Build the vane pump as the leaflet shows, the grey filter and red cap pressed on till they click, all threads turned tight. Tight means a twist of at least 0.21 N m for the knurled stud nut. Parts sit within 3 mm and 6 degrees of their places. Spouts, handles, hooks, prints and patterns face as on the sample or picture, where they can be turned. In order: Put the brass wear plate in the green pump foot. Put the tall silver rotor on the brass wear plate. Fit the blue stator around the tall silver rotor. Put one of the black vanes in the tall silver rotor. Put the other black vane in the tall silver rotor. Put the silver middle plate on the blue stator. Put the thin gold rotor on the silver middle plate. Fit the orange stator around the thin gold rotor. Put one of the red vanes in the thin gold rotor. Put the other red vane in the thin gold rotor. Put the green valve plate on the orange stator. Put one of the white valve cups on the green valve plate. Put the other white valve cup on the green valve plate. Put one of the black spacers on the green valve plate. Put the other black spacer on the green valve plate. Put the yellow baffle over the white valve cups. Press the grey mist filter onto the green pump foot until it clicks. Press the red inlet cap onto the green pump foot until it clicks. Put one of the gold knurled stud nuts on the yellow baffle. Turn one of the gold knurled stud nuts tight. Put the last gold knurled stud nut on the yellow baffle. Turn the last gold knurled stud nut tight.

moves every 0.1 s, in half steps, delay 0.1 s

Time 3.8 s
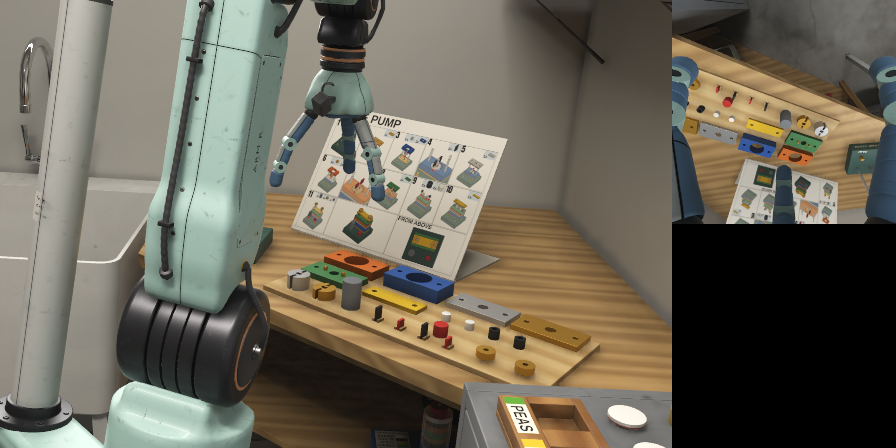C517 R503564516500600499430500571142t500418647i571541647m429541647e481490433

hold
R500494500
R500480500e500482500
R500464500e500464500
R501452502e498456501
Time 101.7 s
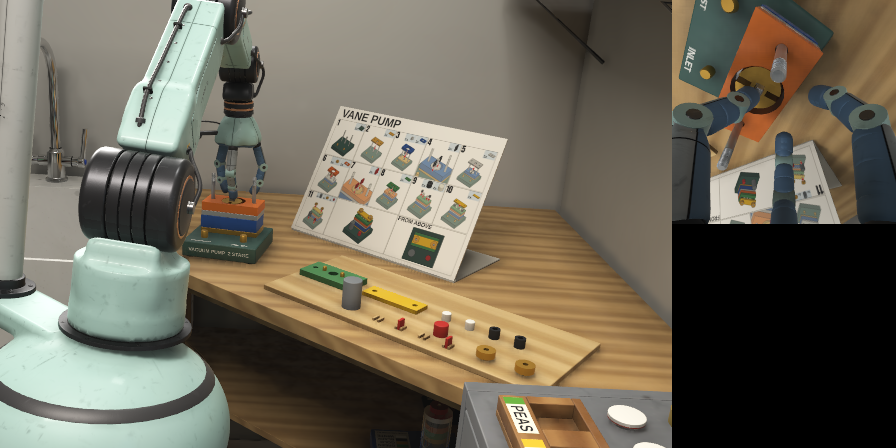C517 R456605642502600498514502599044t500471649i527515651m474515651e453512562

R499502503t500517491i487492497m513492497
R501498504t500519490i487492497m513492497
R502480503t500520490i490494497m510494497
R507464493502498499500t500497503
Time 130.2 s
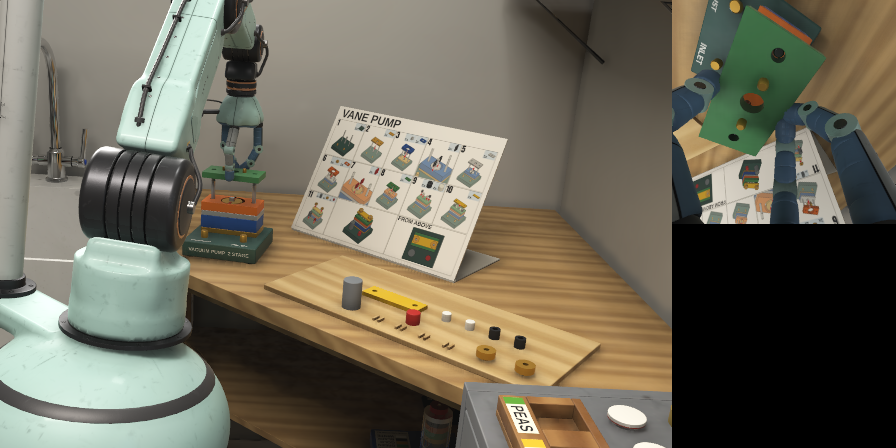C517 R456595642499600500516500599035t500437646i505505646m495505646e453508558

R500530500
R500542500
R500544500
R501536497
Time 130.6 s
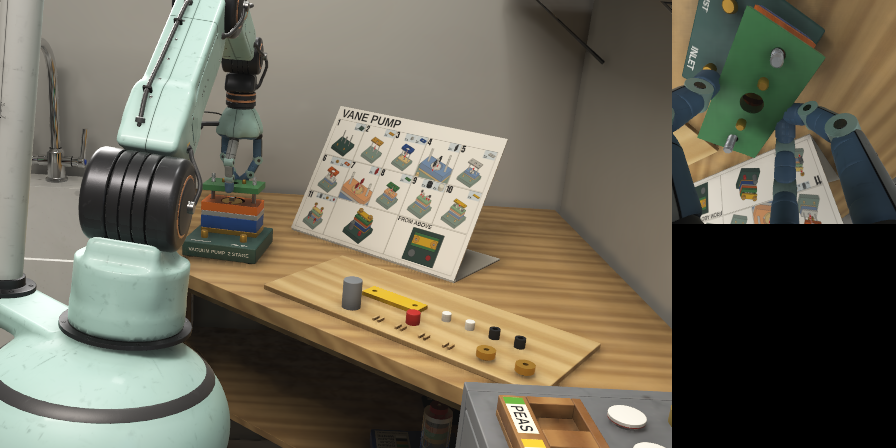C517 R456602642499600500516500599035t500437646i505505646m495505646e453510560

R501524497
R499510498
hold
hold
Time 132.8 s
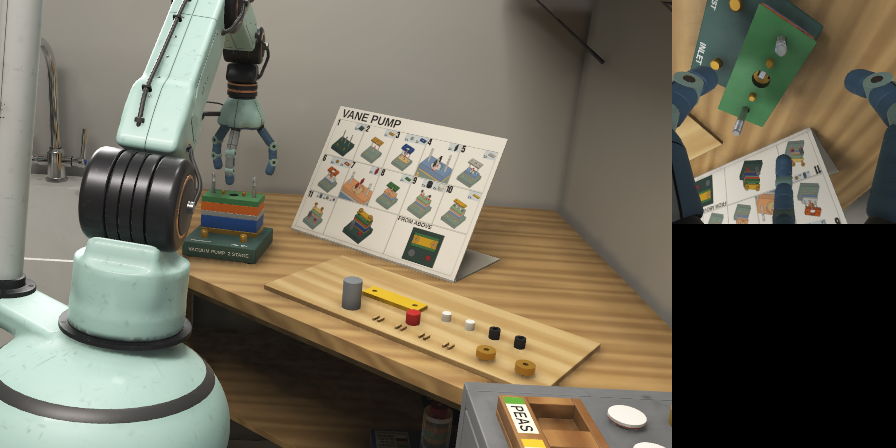C517 R458593640499600500517500599106t500435647i552530647m449530647e454505556

R573466433500510500500t500505500i490494500m511494500
R588484419500512500500t500507500i490494500m511494500
R593496413499512498500t500509500i490494500m510494500
R593506413499514498500t500510500i490494500m510494500
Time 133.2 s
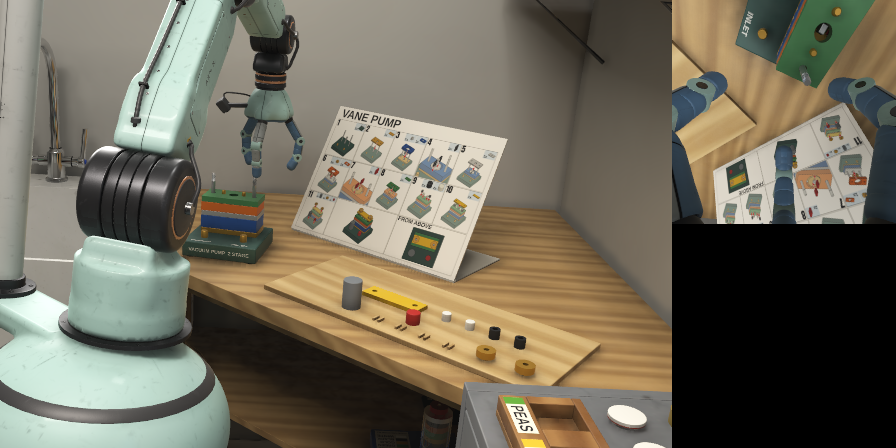C517 R474589626499600501524499597085t500442647i541524647m460523647e459497547

R595512412497514499500t500510500i489494500m510494500
R593516413497512499500t500510500i489494500m510494500
R591520414499512498500t500512500i489494500m511494500
R590522415499512498500t500512500i489494500m511494500
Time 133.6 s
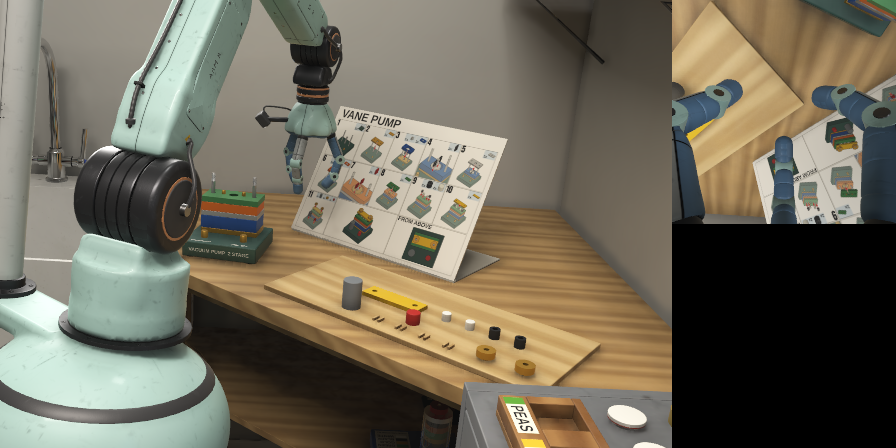C517 R495591608499600500533500594058t500455647i529517647m471516647e466490536

R593526416499514498500t500512500i495497500m505497500
R591528417499514498500t500512500i495497500m505497500
R591530417499512498500t500512500i497498500
R591532414499512498500t500502500i496498499m504498499
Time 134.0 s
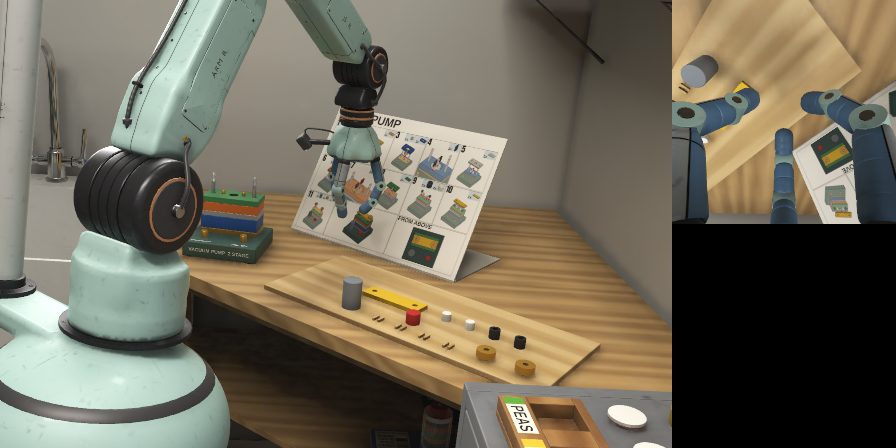C517 R515597589500600501543500590036t500470647i521512647m479512647e473488528

R590536415499512498500t500510496i485491493m515491493
R589538418499512498500t500504499i496498498m504498498
R588540419497512499500t500513495i487492493m513493493
R586544420499512498500t500500502i507504503m493504503
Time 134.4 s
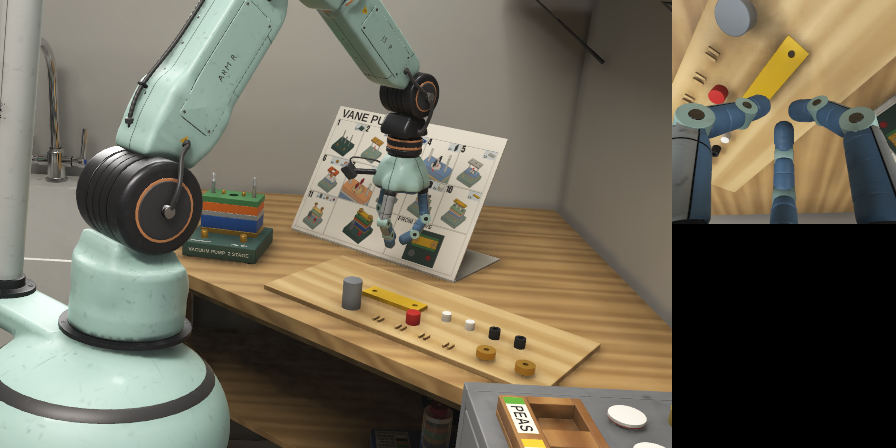C517 R535605571500600501551500586016t500479645i512507643m488507643e481490525

R581550423499512498500t500502500i498499500m502499500
R572552432499510498500t500496503i509506505m490505505
R554548451499506498500
R531538474499504498500
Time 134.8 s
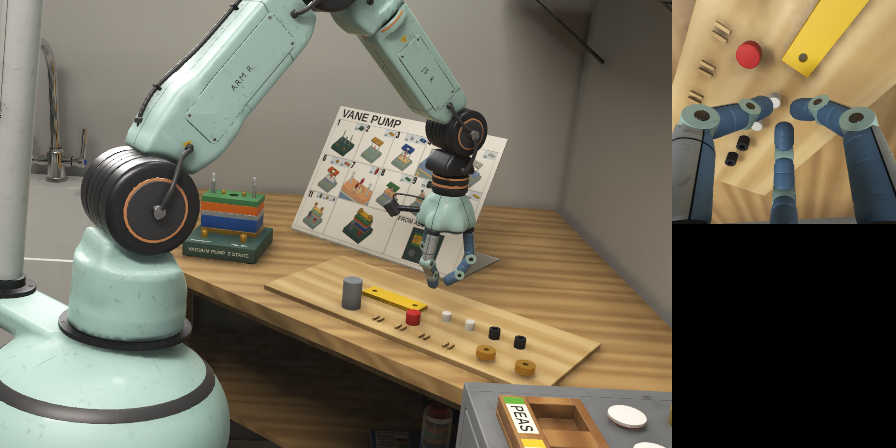C517 R552616556499600500557500582019t500480646i514508645m486508645e494496522

R512522489
Rm499501500
Ri501500500
hold
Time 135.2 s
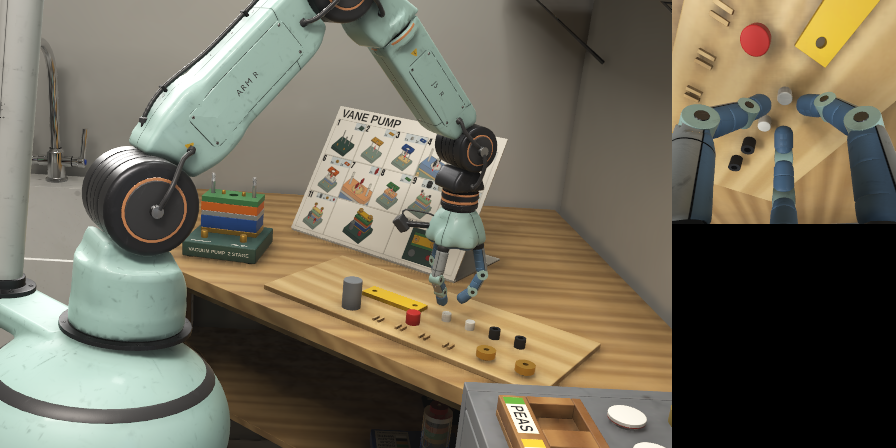C517 R555620553500600500558500581026t500479646i518511647m481510647e498499522

R500502500
R501512502
R501522502
R500528500
R500528500
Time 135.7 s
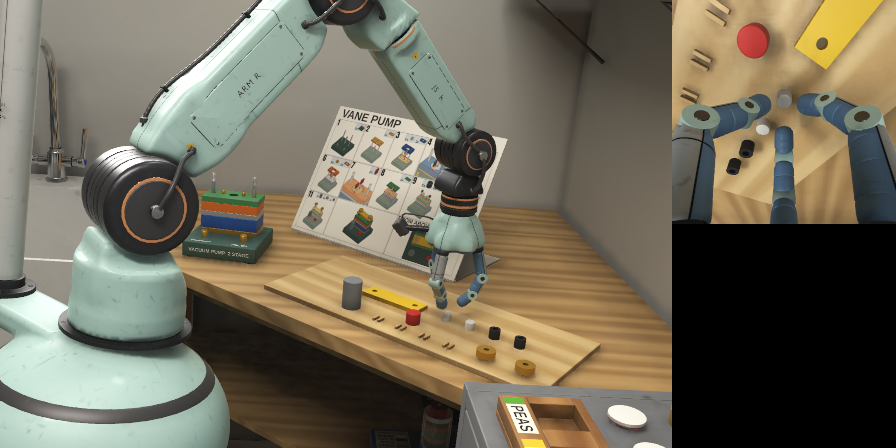C517 R555623554500600500558500581027t500479647i519511647m481511646e499501523

R500524500
R500520500
R500514500
hold
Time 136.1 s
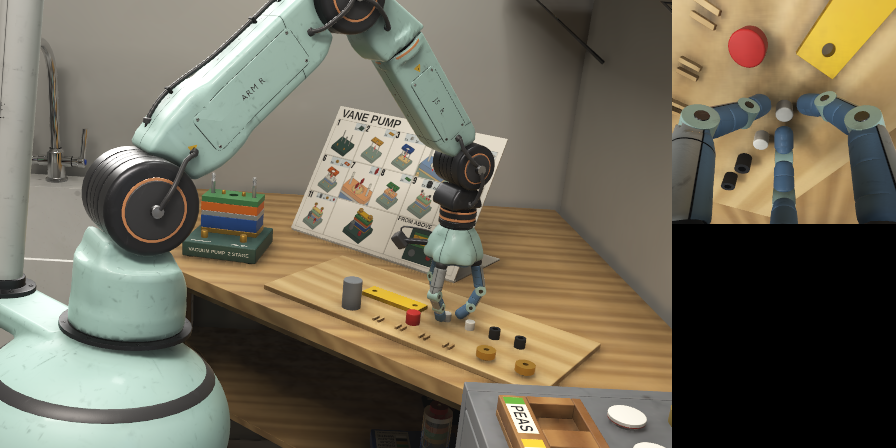C517 R555629554500600500558500581027t500479647i519511647m481511646e501504525

hold
hold
Rt500505500i495497500m504498500
hold
Rt500505500i495497500m504498500
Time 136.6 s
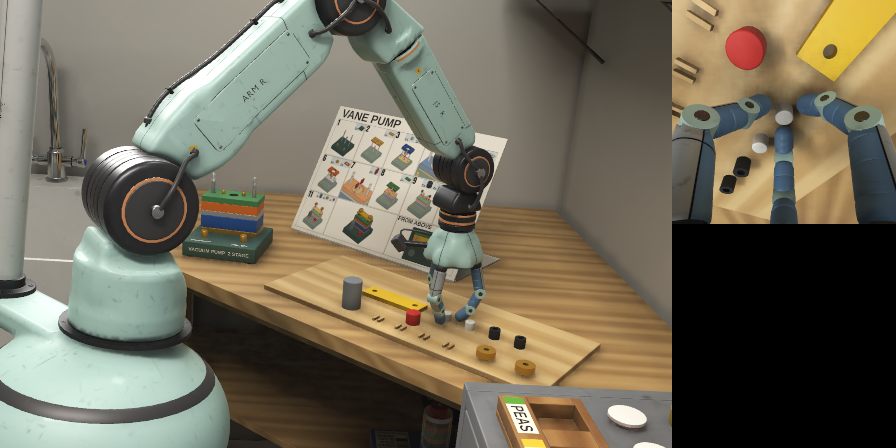C517 R555629554500600500558500581025t500480647i518510647m482510647e501504525

Rt500505500i495497500m504497500
Rt500505500i495497500m504497500
Rt500505500i495497500m504497500
Rt500502498i496497497m504498498
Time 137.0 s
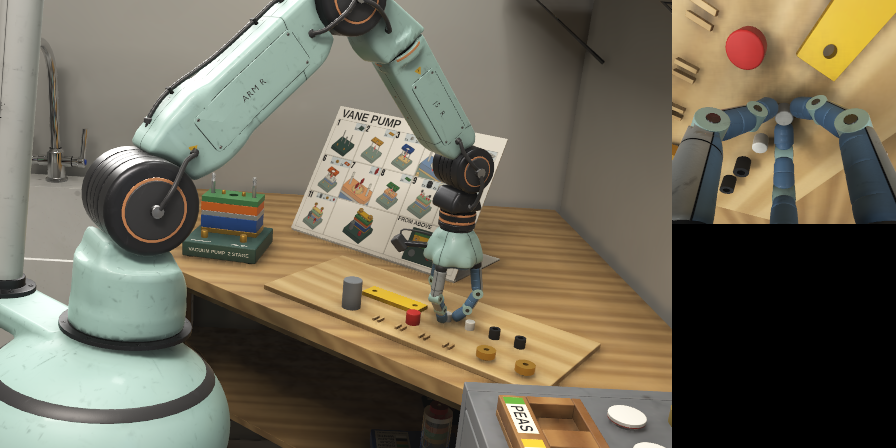C517 R555629554500600500558500581013t500486647i512507648m486508647e501504525

Rt500507496i489494493m510495494
Rt500512493i484491489m516491490
Ri483491490m516491490
R498488501t500512494i484492491
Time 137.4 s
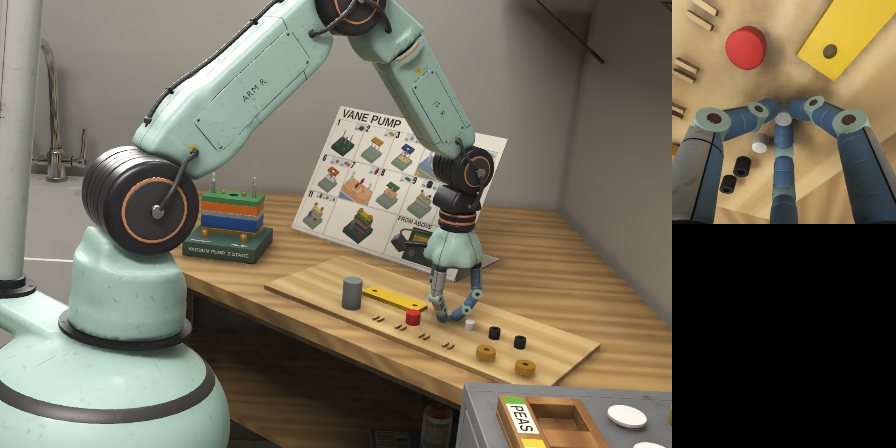C517 R555629554500600500558500581010t500487646i511506646m487507646e501504525

R497468502
R485450513500496500500
R462438533500488500500
R441438552500482500500
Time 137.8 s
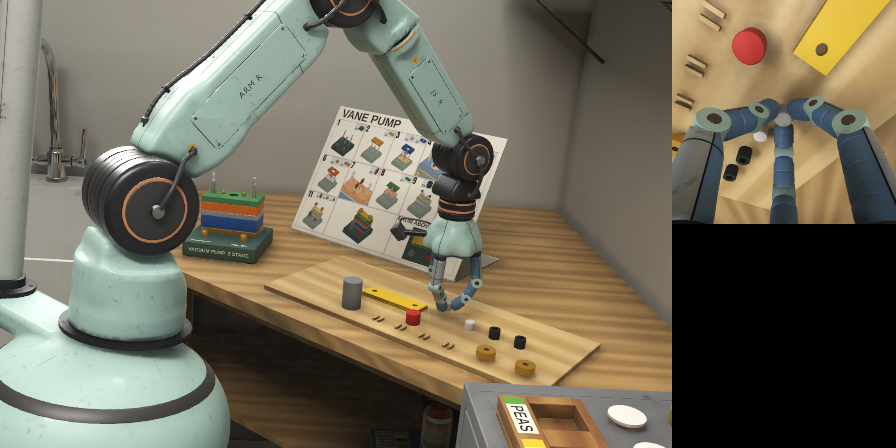C517 R553622555500600500557500582010t500487646i511506646m488507646e498500523

R424444566500478500500
R417450573501474502500
R410456578499472503500
R411460579498474501500
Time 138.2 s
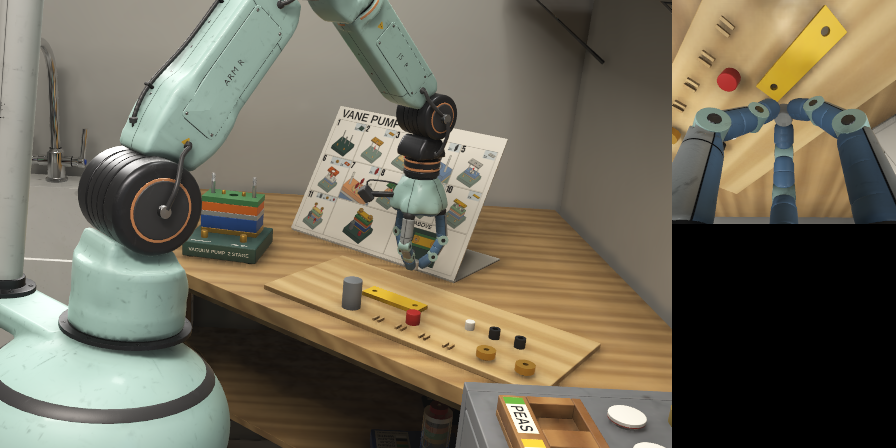C517 R535609570501600500541500591010t500487646i511506646m488507646e482491525

R410464581500474500500
R410468581501472502500
R411470579499472503500
R411472579499472503500
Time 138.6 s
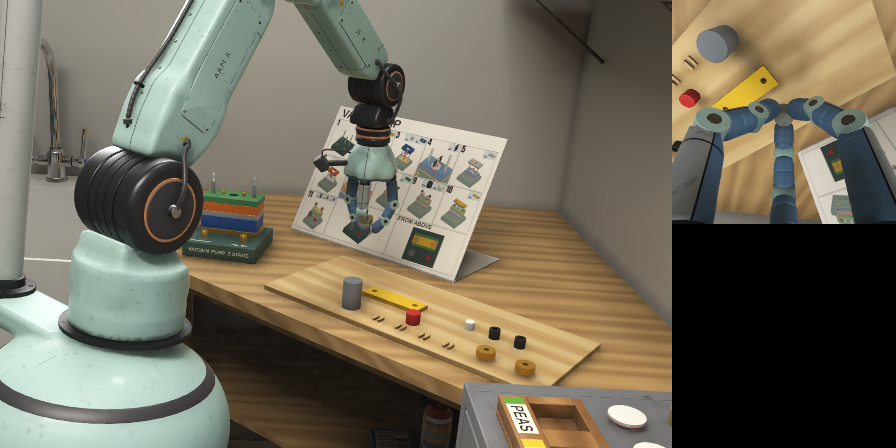C517 R515601587501600499521501598010t500487646i511506646m488507646e473489529

R410474581501472502500
R408476582501472502500
R408478582501472502500
R408482582501472502500
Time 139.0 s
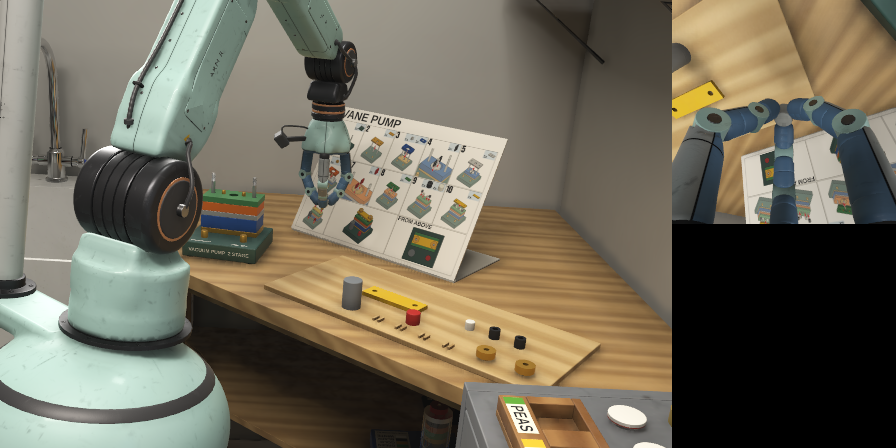C517 R495595604501600499500501600010t500487646i511506646m488507646e466490535

R406482583501472502500
R408484582501472502500i485493491m515490490
R410488581501472502500
R413496576500474500500
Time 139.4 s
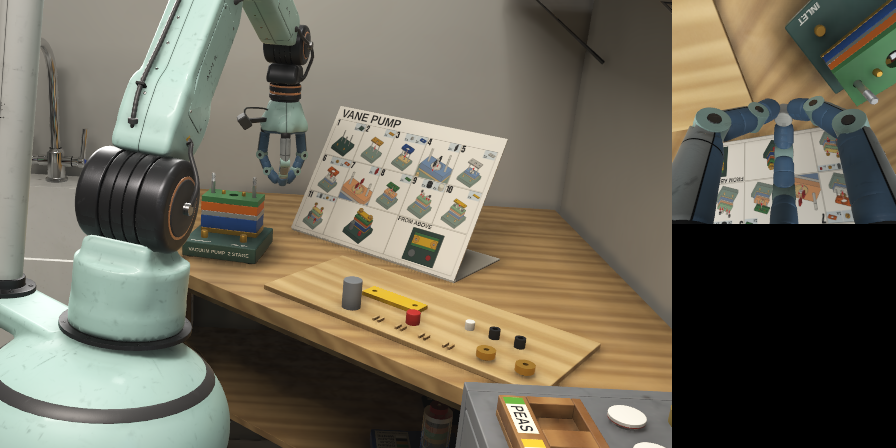C517 R477592620500600499482501598010t500487646i511506646m488507646e461494542

R426506565500478500500
R447518546501484502500
R476530521
R494528506501498502500
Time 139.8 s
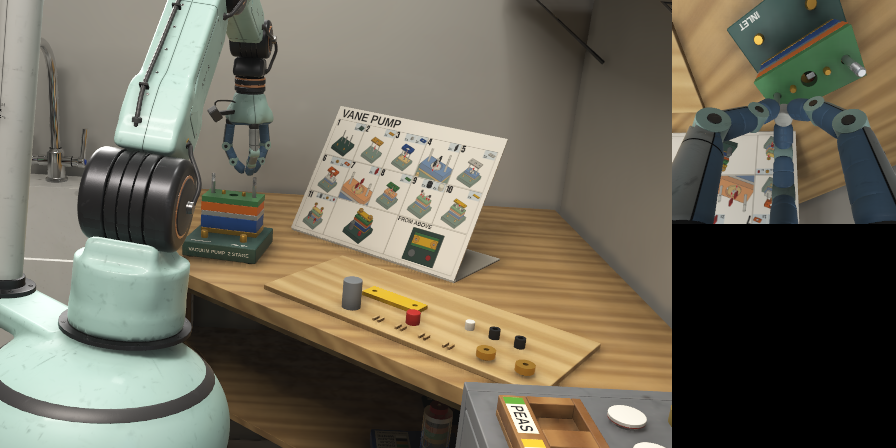C517 R461593633501600499465502594010t500487646i510506646m487507646e455501552

R500514500
R500504500
hold
hold
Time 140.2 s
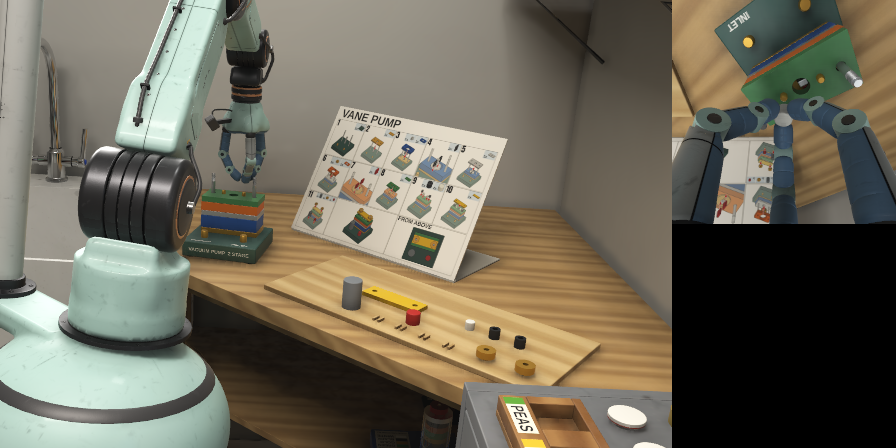C517 R460597634500600499465501594010t500487646i510506646m487507646e455502553

R500516500
R500532500
R500532500
R500522500
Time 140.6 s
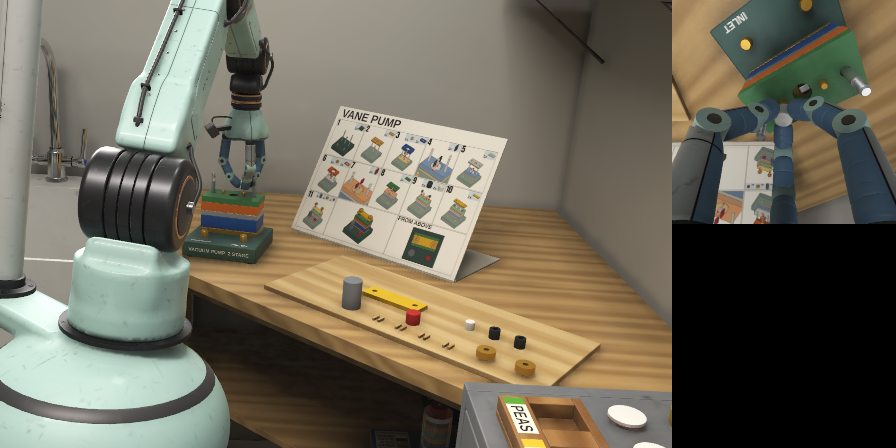C517 R460601634500600499465501594010t500487646i510506646m487507646e455503554

R499512498
hold
R500500500
hold
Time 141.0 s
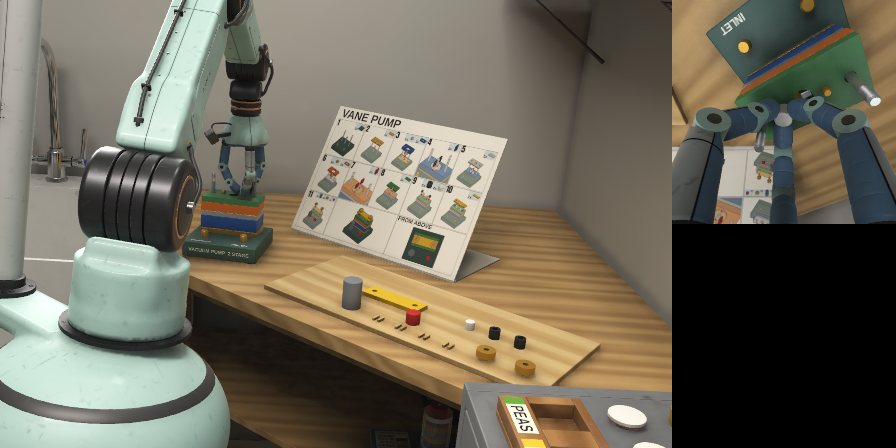C517 R460603634500600499465501594010t500487646i510506646m487507646e455504555

hold
R500504500
R500508500
hold
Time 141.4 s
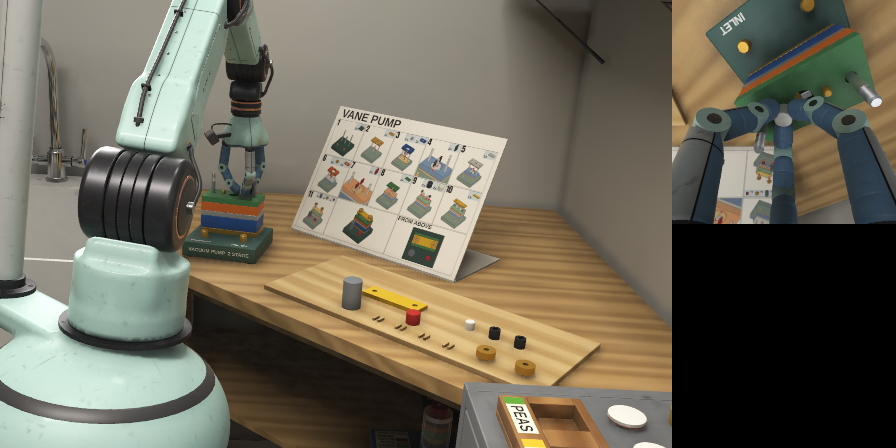C517 R460604634500600499465501594010t500487646i510506646m487507646e455504555

hold
hold
Rt500506497i493496496m508495496
Rt500499500i499500500m501500500
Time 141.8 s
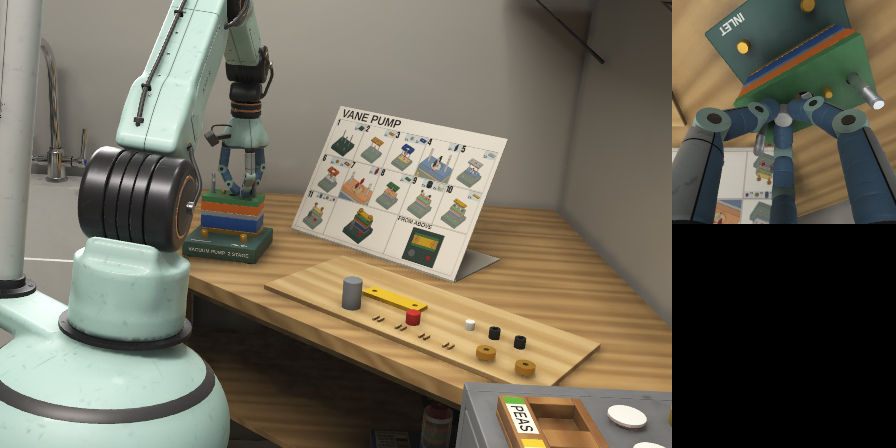C517 R460604634500600499465501594010t500487646i510506646m487507646e455505555

Rt500498500i502501500m498501500
Rt500496500i503502500m497502500
Rt500493500i507504500m494503500
Rt500493500i507504500m494504500
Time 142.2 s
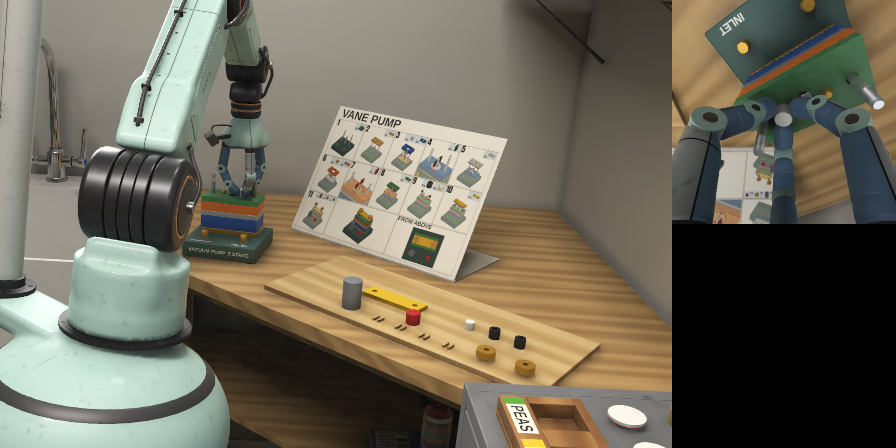C517 R460604634500600499465501594016t500484646i513507646m485508646e455505555

Rt500496500i505503500m497502500
hold
R500488500
R500466500
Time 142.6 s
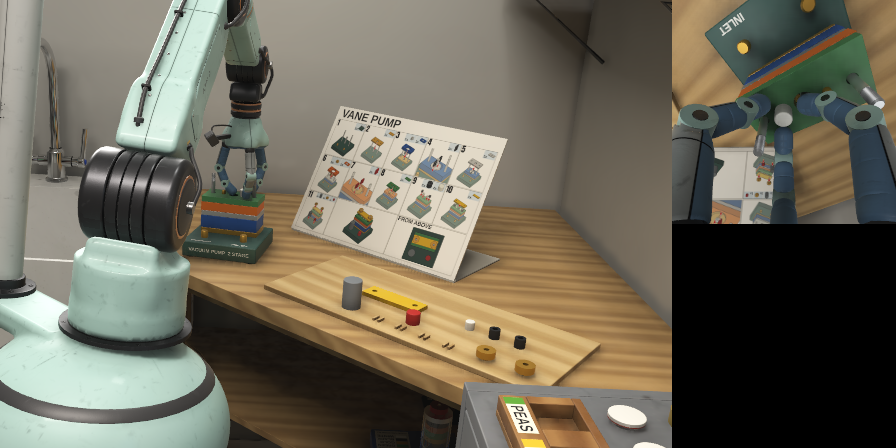C517 R460604634500600499465501594027t500478646i519511646m481511646e455505555

R507448496
R516438484500504500500
R536442468500510500500
R562458446500518500500
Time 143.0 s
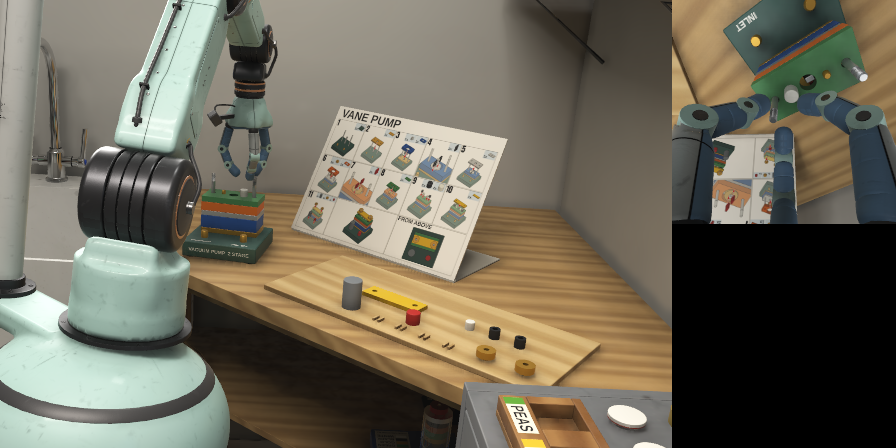C517 R462592632500600499467501594027t500478646i519511646m481511646e456501551

R584476428500524500500
R591492421500524500500
R592502418499526498500
R590508419499526498500
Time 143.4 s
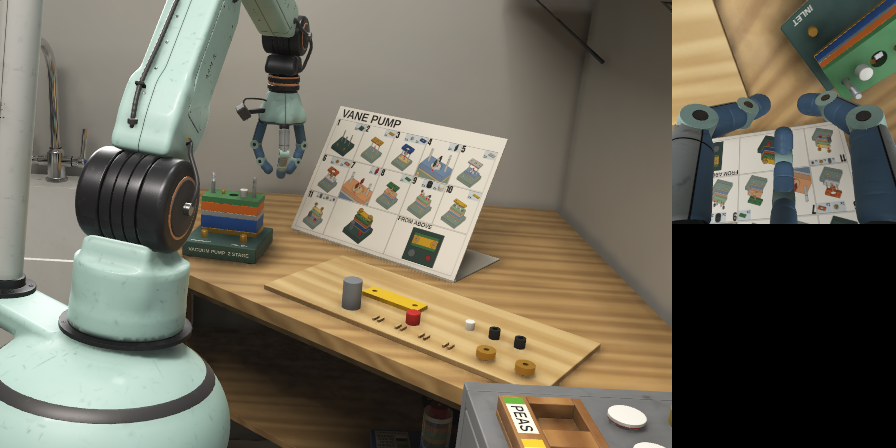C517 R481588616500600500483500599027t500478646i519511646m481511646e461492540

R593512420499526498500
R593516420498526501500
R595520419500526500500
R591522421499524498500
